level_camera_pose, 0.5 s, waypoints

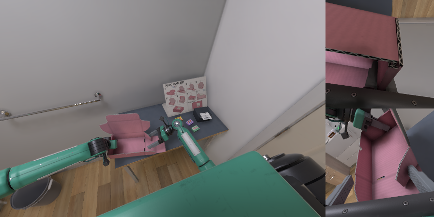R -83 650 341, -86 39 -31, -12 43 89, 110. L -332 685 338, -8 86 50, -99 -1 -13, 9. Base. Camera 1556, 0 72 70, 100 0 0
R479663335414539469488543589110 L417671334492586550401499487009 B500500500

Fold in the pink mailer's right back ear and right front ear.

R478668331410541487486501599097 L417671335491586551401499485000
